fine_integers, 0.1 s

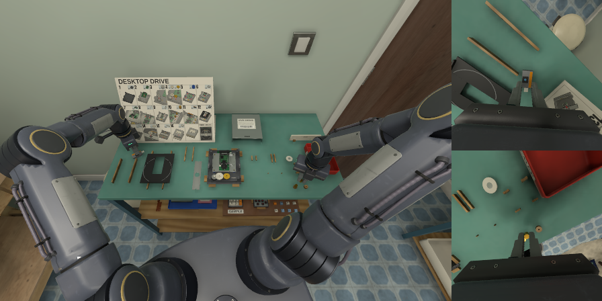R 290 -405 50, 0 0 -100, -64 -77 0, 10. L 621 253 40, 0 1 -100, 94 34 0, 19. Base. Head -15 54. Camera 43 -19 724, 56 -15 -81, -26 -97 0
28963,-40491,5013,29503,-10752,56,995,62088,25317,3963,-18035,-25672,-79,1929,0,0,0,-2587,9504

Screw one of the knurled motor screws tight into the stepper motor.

31953,-36632,5242,30185,-8669,40,16,62085,25327,3956,-18039,-25673,-65,1929,2,-1,-3,-2579,9503
